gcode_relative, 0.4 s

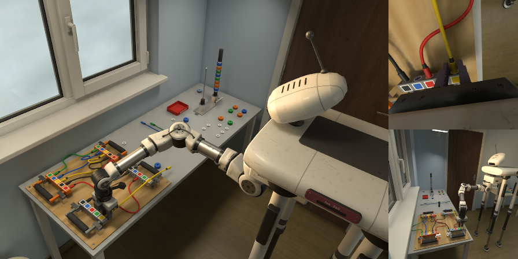R 735 329 51, 1 -1 -100, -100 2 -1, 22. Base. Camera 7 824 1155, 44 -68 -60, -81 -59 7

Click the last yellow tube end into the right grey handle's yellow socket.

G91 G1 X-0.3 Y-3.9 Z18.3 A-0.3 B0.3 C0.0 S21.3
